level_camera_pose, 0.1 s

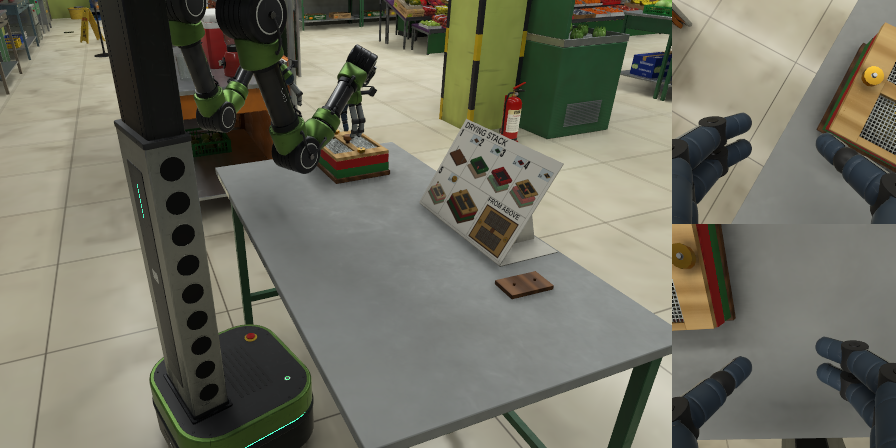R 41 516 1634, 1 100 1, 42 1 -91, 50, tips 0 -34 146, 12 33 147, -12 33 147. L -171 516 2017, 25 90 36, 72 8 -69, 50, tips 0 34 145, 12 -34 147, -12 -33 147. Base. Camera 746, -1 46 89, 100 1 0
R510629659501600501542501409050t500500500i500500500m500500500 L457629754525590536572508431050t500500500i500500500m500500500 B500500500

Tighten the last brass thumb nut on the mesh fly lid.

R510629657500600500544500410050 L456629754526589537572508431050
